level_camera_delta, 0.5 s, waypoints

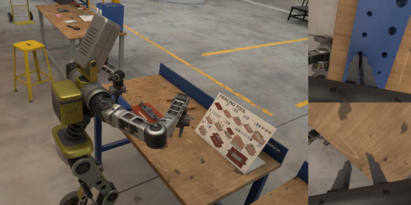R 200 840 1094, 0 100 0, 100 0 6, 35. L -169 978 1613, -8 99 14, 84 -1 54, 5. Base. Camera 1032, 5 51 86, 99 -10 0

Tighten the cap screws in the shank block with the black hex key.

R500500500 L571416446494533497495 B500500500
